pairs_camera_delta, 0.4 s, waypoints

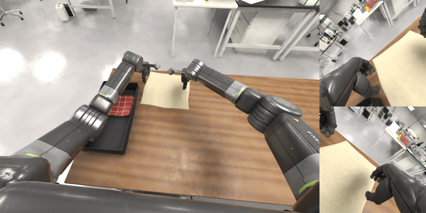R 138 -129 793, 0 55 84, 5 -83 55, 42, tips 15 18 124, 21 75 125, 4 75 125, -13 76 121, -27 78 109. L -80 -168 808, 1 55 83, -18 82 -54, 41, tips 15 -19 124, 21 -75 125, 4 -75 125, -13 -76 122, -27 -78 109. Base. Head 6 54. Camera 650, 0 -58 -82

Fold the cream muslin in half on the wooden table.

R: position x=+27 y=+13 z=+54 rotation rx=-2.3 ry=+2.7 rz=+4.1 grip=+1 thumb thumb_x=+0 thumb_y=+0 thumb_z=+0 index index_x=+0 index_y=+0 index_z=+0 middle middle_x=+0 middle_y=+0 middle_z=+0 ring ring_x=+0 ring_y=+0 ring_z=+0 little little_x=+0 little_y=+0 little_z=+0 | L: position x=+4 y=+21 z=+59 rotation rx=-1.8 ry=-4.0 rz=-4.6 grip=+1 thumb thumb_x=+0 thumb_y=+0 thumb_z=+0 index index_x=+0 index_y=+0 index_z=+0 middle middle_x=+0 middle_y=+0 middle_z=+0 little little_x=+0 little_y=+0 little_z=+0 | base forward=+0 left=+0 turn_left=+0.0
